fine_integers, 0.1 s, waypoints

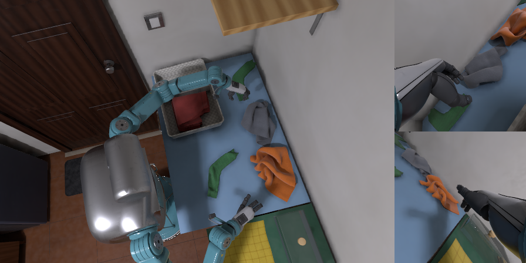R 520 -242 903, 36 10 -93, 89 24 38, 0, tips 64 96 80, 23 81 105, 5 85 111. L 684 293 937, 8 -4 -100, -94 34 -9, 45, tips 15 -17 124, 21 -77 125, 4 -77 125. Base. Camera 358 -256 2044, 5 37 -93, 95 -32 -7
52008,-24227,90322,17486,22793,4474,0,6414,9587,8011,2347,8070,10499,455,8452,11125,68355,29348,93703,-17796,25328,-1150,4480,1535,-1679,12420,2115,-7666,12549,411,-7652,12510,0,0,0

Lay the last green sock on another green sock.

51992,-24227,90342,17512,22632,4596,0,6409,9589,8012,2350,8056,10494,450,8461,11134,72326,34025,90403,-19851,23589,-936,4590,1520,-1606,12428,2111,-7651,12548,409,-7642,12512,6,63,1
